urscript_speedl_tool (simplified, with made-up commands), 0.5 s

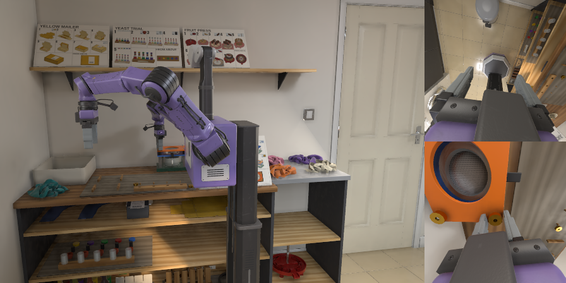R -347 407 2060, 0 100 0, 38 0 -92, 37. L -447 209 1159, 0 100 0, -18 0 98, 94. Base. Camera 1417, 0 17 98, 100 0 0

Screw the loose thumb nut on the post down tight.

right: speedl(in_tool([-0.001, 0.000, 0.000, -0.01, -0.01, -2.08]), a=5)
right: rq_move(154)
left: speedl(in_tool([0.000, 0.000, 0.000, 0.00, 0.00, 0.00]), a=5)
left: rq_move(0)
set_base([0.000, 0.000, 0.000])
